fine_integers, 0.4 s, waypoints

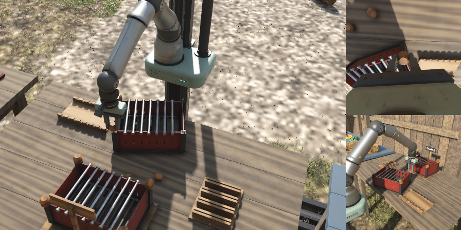R 627 7 155, 0 0 -100, 13 -99 0, 31. Base. Camera 1508 586 1189, -69 -26 -68, -38 93 3
62726,697,15481,-31330,-2079,29,3096,0,0,0

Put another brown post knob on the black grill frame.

62684,659,13938,-31324,-2039,41,0,-2,-28,1
